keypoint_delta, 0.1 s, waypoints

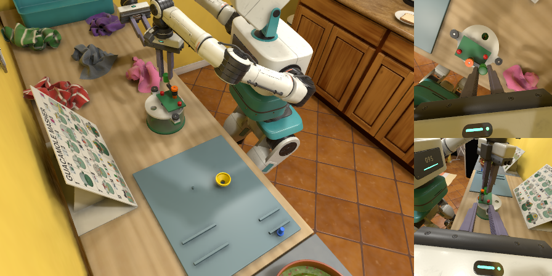R -197 652 1073, 48 43 -77, -85 0 -53, 30. L -116 695 920, 0 100 0, -95 0 31, 24. Base. Camera 893, 4 75 66, 100 -6 0

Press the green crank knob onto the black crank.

R500500499501500501501500500 L506505513521500493477500507 B500500500
